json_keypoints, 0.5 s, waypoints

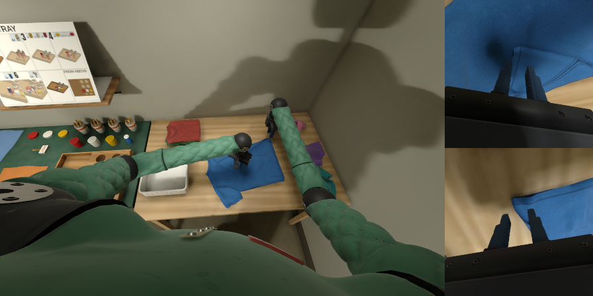R 836 -119 842, -8 -3 -100, -94 -34 8, 30. L 582 33 843, 0 0 -100, 29 96 0, 24. Base. Camera 133 17 1678, 53 13 -84, 23 -97 0
{"right": {"points": [845.2, -115.5, 961.9, 859.3, -110.6, 840.2, 812.2, -127.9, 844.4]}, "left": {"points": [581.5, 33.4, 963.1, 588.0, 54.2, 843.1, 575.4, 12.3, 843.1]}, "base": [0.0, 0.0, 0.000]}

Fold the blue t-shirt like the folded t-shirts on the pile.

{"right": {"points": [845.2, -115.5, 961.8, 859.3, -110.5, 840.1, 812.2, -127.8, 844.3]}, "left": {"points": [578.5, 20.5, 917.0, 584.3, 45.9, 797.8, 574.6, 3.3, 796.3]}}
